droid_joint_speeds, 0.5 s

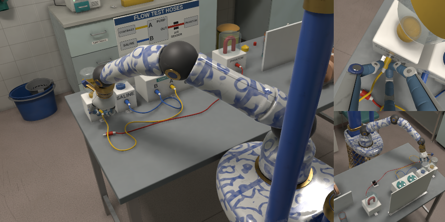R joints -55 54 -32 71 9 35 125, 647 343 52, 51 -2 -86, -3 -100 0, 5, tips 0 -22 145, 6 1 147, -3 2 145. Torso joints 501. Base. Camera -355 570 720, 74 -37 -57, -48 -87 -6

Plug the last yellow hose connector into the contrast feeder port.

[0.05, 0.04, 0.02, -0.09, 0.01, 0.03, -0.02, 0.74, 0.000, 0.010, -0.009, -0.010, -0.006, -0.019, 0.010, -0.006, -0.019, 0.000, 0.000, 0.000, 0.000]
